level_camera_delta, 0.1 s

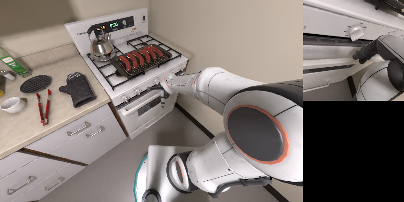R 85 620 511, 0 100 0, 5 0 100, 136, tips 21 -16 175, 33 148 177, 9 149 178, -14 57 94, -30 55 85. Base. Head 3 53. Camera 1457, 0 80 60, 100 0 0

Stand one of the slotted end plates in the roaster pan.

R499482499500500500500t500500500i500501500m500500500r500500500l500500500
